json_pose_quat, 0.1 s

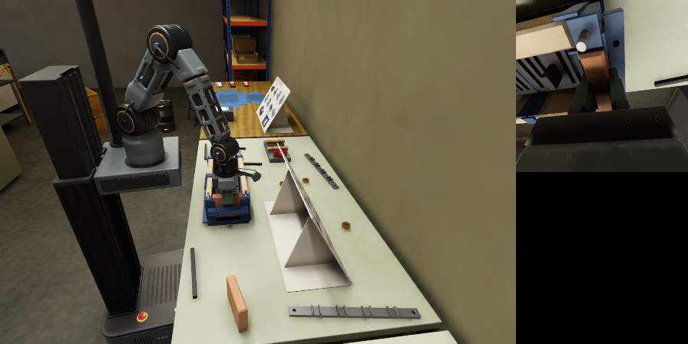R 335 -233 108, 0 0 -100, -13 -99 0, 22. Base. Camera 238 -1019 682, 22 83 -51, 97 -24 2
{"arm": {"position": [0.335, -0.233, 0.108], "rotation": [0.000, -0.998, 0.063, 0.000], "gripper": 0.022}, "base": [0.000, 0.000, 0.000]}

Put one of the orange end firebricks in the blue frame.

{"arm": {"position": [0.335, -0.233, 0.099], "rotation": [0.000, -0.998, 0.063, -0.001], "gripper": 0.000}, "base": [0.000, 0.000, -0.001]}
